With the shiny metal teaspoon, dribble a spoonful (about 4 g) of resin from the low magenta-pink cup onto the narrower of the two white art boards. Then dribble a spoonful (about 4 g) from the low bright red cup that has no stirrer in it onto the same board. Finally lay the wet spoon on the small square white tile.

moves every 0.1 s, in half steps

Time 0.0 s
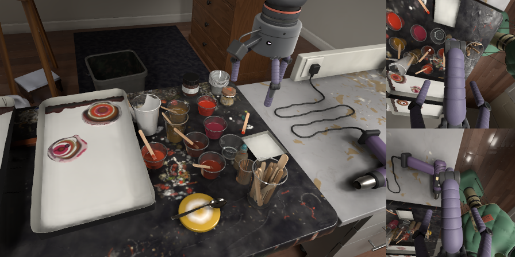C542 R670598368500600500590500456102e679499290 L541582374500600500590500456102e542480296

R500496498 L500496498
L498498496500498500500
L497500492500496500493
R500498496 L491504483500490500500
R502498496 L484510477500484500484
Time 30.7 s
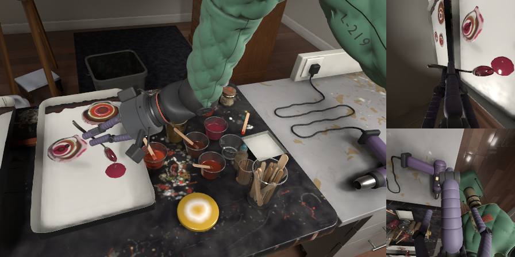C542 R670598368500600500590500456102e679499290 L455607357412546495537576554012e524503317

hold
hold
hold
hold
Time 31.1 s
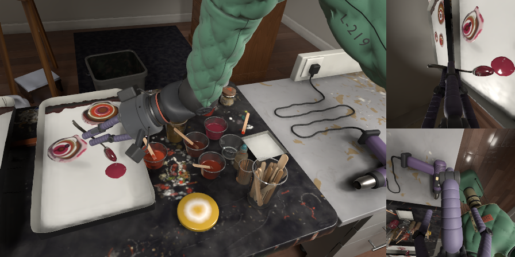C542 R670598368500600500590500456102e679499290 L455607357412546495537576554012e524503317

hold
hold
hold
hold
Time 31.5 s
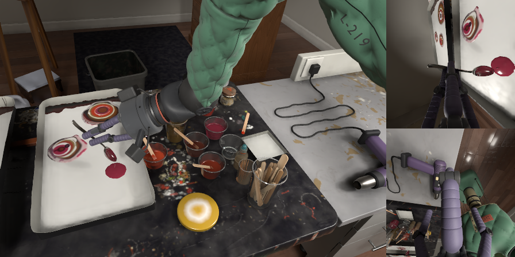C542 R670598368500600500590500456102e679499290 L455607357412546495537576554012e524503317

L498498498502500496500
L496498498503500492500
L490500497501500484500
L484500495502500478500
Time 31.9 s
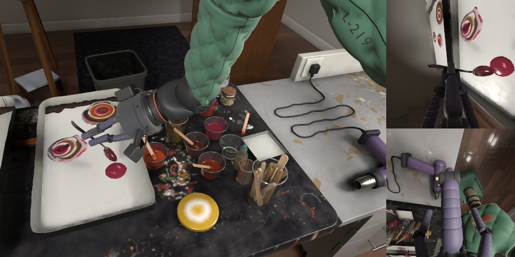C542 R670598368500600500590500456102e679499290 L454607357413550495540574554012e524502316

L478504494502498468500
L476506494503498462500
L474510496501500456500
L476510498501500454500
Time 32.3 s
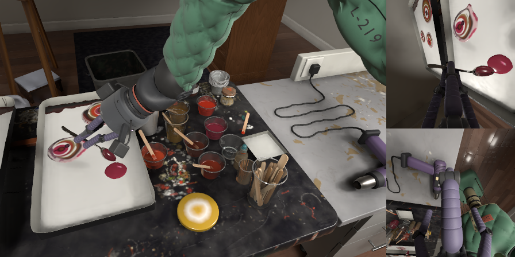C542 R670598368500600500590500456102e679499290 L450609357425566495553564555012e522499312

L478510500503500454500
L485508507503500456500
L499506518505500462500
L512502529502500470500
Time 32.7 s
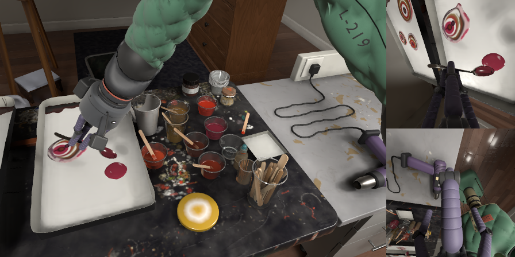C542 R670598368500600500590500456102e679499290 L447611358445583495568548556012e519499310

L533496547501500480500
L550490560501498488500
L563486573
L570484579500496498500
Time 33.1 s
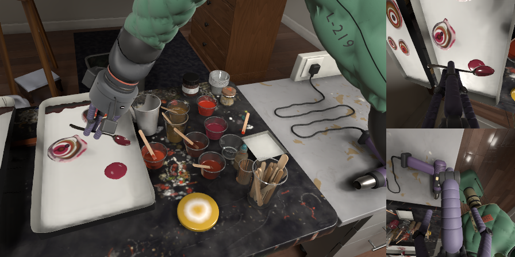C542 R670598368500600500590500456102e679499290 L454610367452588496571541557012e520500314

L574488584500496498500
L576490588502494500500
L578492588
L580496588500494500500
